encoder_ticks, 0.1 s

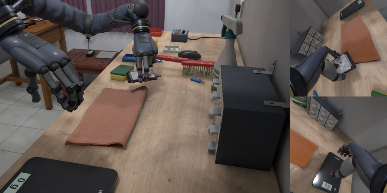R joints 71 58 -56 137 60 -97 68, 440 -196 990, 0 1 -100, 100 2 0, 70, tips 15 4 125, 21 89 125, 4 89 126, -12 89 121, -28 91 108. L joints 38 51 -31 104 83 -78 -32, 506 230 873, 0 0 -100, -41 91 0, 67, tips 15 -7 125, 23 -90 128, 6 -88 125, -10 -42 56, -22 -42 51. Torso joints 630. Camera 710 -600 1233, -20 86 -47, 98 22 0
2861,2707,1407,3610,2734,944,2822,70,15,4,125,21,89,125,4,89,126,-12,89,121,-28,91,108,2485,2625,1700,3236,2989,1156,1684,67,15,-7,125,23,-90,128,6,-88,125,-10,-42,56,-22,-42,51,630

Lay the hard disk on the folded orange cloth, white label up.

2860,2708,1407,3610,2733,945,2822,70,15,4,125,21,90,126,4,90,126,-12,89,121,-28,91,108,2472,2592,1661,3366,2811,1185,1987,53,15,-34,121,24,-89,128,6,-68,121,-10,-42,56,-21,-42,51,630
